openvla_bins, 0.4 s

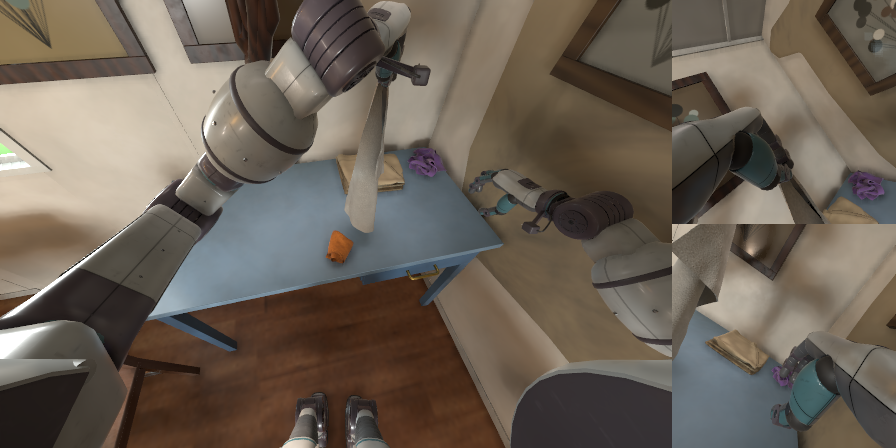R 438 -74 681, -10 22 97, -21 -96 20, 49, tips 21 23 153, 30 93 155, 5 93 154. L 108 -311 463, 24 1 97, -29 96 6, 0, tips 20 -47 154, 30 -59 154, 5 -63 155. Base. Head 0 52. Camera 1542, 0 -61 -79

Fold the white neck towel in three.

113 126 126 135 109 154 109 128 127 128 128 128 128 128 129 128 128 122 121 126 126 125 0 128 128 128 128 128 128 128 128 128 128 128 128 128 128
